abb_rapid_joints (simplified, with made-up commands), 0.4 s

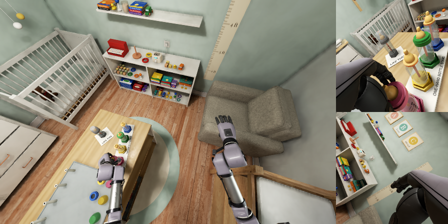R joints -25 12 128 -25 -43 16, 408 -369 1163, 42 -38 -82, 89 2 45, 96, tips 15 -12 123, 26 105 124, 5 106 125, -16 106 122, -40 102 103. L joints -13 6 91 -20 -50 52, 389 360 922, 2 -5 -100, -77 -63 2, 62, tips 15 -8 125, 24 -85 126, 5 -85 125, -11 -40 66, -27 -38 59. Torso joints 784. Base. Camera 224 -13 1800, 48 -9 -87, -19 -98 0
T_ROB_R: MoveAbsJ [-25.0,11.8,128.0,-25.3,-43.3,16.5], v10, fine, tool0;
T_ROB_R: g_MoveTo 96.0;
T_ROB_R: Set_thumb [15.0,-12.1,123.1];
T_ROB_R: Set_index [25.9,105.4,124.4];
T_ROB_R: Set_middle [5.0,106.3,125.3];
T_ROB_R: Set_ring [-16.1,106.2,121.7];
T_ROB_R: Set_little [-39.7,102.0,103.2];
T_ROB_L: MoveAbsJ [-12.7,5.7,90.5,-20.4,-50.3,52.3], v10, fine, tool0;
T_ROB_L: g_MoveTo 61.9;
T_ROB_L: Set_thumb [14.9,-8.2,124.7];
T_ROB_L: Set_index [24.0,-85.1,125.8];
T_ROB_L: Set_middle [5.0,-85.0,125.5];
T_ROB_L: Set_ring [-11.3,-40.1,65.8];
T_ROB_L: Set_little [-27.1,-37.7,59.4];
Set_torso [784.2];
Set_base [0.0,0.0,0.0];

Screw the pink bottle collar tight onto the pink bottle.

T_ROB_R: MoveAbsJ [-24.9,11.9,128.0,-25.2,-43.3,16.5], v10, fine, tool0;
T_ROB_L: MoveAbsJ [0.0,-1.5,77.3,-37.4,-79.2,98.9], v200, fine, tool0;
T_ROB_L: Set_thumb [15.0,-7.9,124.7];
T_ROB_L: Set_index [24.1,-85.2,125.8];
T_ROB_L: Set_middle [5.0,-85.1,125.5];
T_ROB_L: Set_ring [-11.4,-39.8,65.1];
T_ROB_L: Set_little [-27.3,-37.5,58.8];
Set_base [0.2,-0.1,0.0];
